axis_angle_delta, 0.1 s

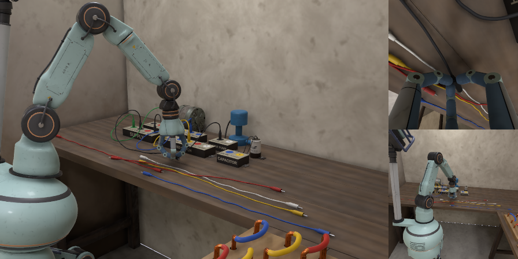R 343 -230 28, -3 -10 -99, 32 -94 9, 6, tips 0 -10 130, 11 8 132, -10 0 130. Base. Camera -760 -1315 560, 72 64 -26, 66 -75 -1

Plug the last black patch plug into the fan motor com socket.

position: 0.1 0.2 1.1; gripper: 0.0; thumb: 0.0 0.5 -0.3; index: -1.3 -0.9 -0.9; middle: 1.0 -0.1 -0.7
base: 0.0 0.0 0.0
